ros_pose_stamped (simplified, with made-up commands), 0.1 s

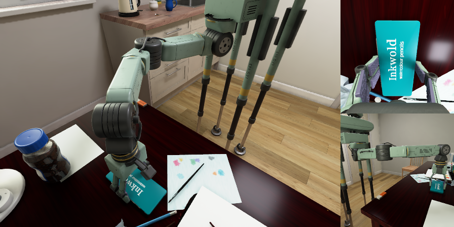R 819 277 16, 0 0 -100, -96 -29 0, 76. Camera 874 541 491, -43 -62 -65, -81 58 -1
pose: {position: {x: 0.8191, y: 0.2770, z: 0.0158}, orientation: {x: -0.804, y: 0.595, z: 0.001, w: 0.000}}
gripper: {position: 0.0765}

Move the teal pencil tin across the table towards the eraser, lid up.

pose: {position: {x: 0.8191, y: 0.2771, z: 0.0289}, orientation: {x: -0.804, y: 0.595, z: 0.001, w: 0.001}}
gripper: {position: 0.0668}
